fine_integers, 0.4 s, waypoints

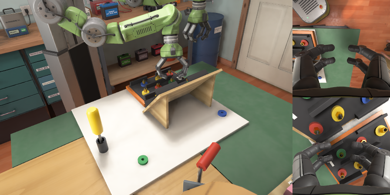R 482 -4 72, 16 -27 -95, -87 -49 0, 45, tips 18 -30 132, 18 30 131, -18 30 131, -18 -30 131. L 507 243 156, 0 0 -100, 51 86 0, 30, tips 18 23 131, 18 -23 131, -18 -22 130, -18 23 131. Base. Camera 778 -715 529, -43 69 -59, 88 48 -7
48237,-353,7206,25549,-14880,4091,4456,1841,-3049,13156,1842,3007,13060,-1842,2997,13085,-1842,-2983,13062,50729,24279,15608,8266,30300,-48,2972,1842,2285,13070,1842,-2287,13065,-1842,-2242,13039,-1842,2299,13053,0,0,0

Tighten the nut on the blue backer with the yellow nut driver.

46148,-13971,13081,26254,-15045,2692,4478,1841,-3040,13056,1842,3036,13050,-1842,2988,13073,-1842,-3007,13053,50696,24208,15645,8266,30301,-30,2981,1842,2298,13076,1842,-2283,13129,-1842,-2344,13111,-1842,2296,13119,3,-7,2
